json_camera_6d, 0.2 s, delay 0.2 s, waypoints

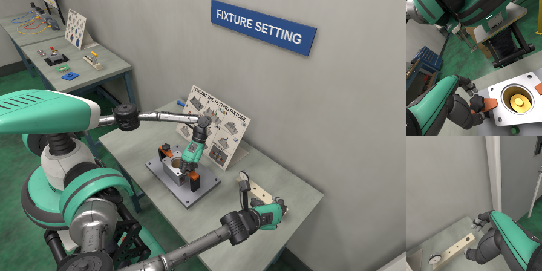R 201 212 763, 10 -5 99, 99 8 -10, 44, tips 15 17 124, 24 76 125, 7 77 125, -10 40 66, -21 39 59. L -61 140 1033, 0 73 68, 53 -58 62, 46, tips 15 -16 124, 24 -77 125, 6 -77 125, -10 -42 57, -22 -41 51. Base. Camera 963, 0 -73 -68
{"right": {"position": [0.201, 0.212, 0.763], "rotation": [0.074, -0.996, -0.057, 0.992, 0.079, -0.096], "gripper": 0.044, "thumb": [0.015, 0.017, 0.124], "index": [0.024, 0.076, 0.125], "middle": [0.007, 0.077, 0.125], "ring": [-0.010, 0.040, 0.066], "little": [-0.021, 0.039, 0.059]}, "left": {"position": [-0.061, 0.140, 1.033], "rotation": [-0.846, -0.362, 0.392, 0.534, -0.580, 0.616], "gripper": 0.046, "thumb": [0.015, -0.016, 0.124], "index": [0.024, -0.077, 0.125], "middle": [0.006, -0.077, 0.125], "ring": [-0.010, -0.042, 0.057], "little": [-0.022, -0.041, 0.051]}, "base": [0.000, 0.000, 0.000]}

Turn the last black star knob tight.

{"right": {"position": [0.201, 0.211, 0.763], "rotation": [0.074, -0.996, -0.057, 0.992, 0.079, -0.096], "gripper": 0.045, "thumb": [0.015, 0.018, 0.124], "index": [0.024, 0.077, 0.125], "middle": [0.006, 0.076, 0.125], "ring": [-0.010, 0.040, 0.066], "little": [-0.021, 0.039, 0.059]}, "left": {"position": [-0.061, 0.138, 1.035], "rotation": [-0.943, -0.225, 0.244, 0.332, -0.647, 0.686], "gripper": 0.049, "thumb": [0.015, -0.014, 0.124], "index": [0.024, -0.079, 0.125], "middle": [0.006, -0.078, 0.125], "ring": [-0.010, -0.040, 0.065], "little": [-0.021, -0.039, 0.058]}, "base": [0.000, 0.000, 0.001]}
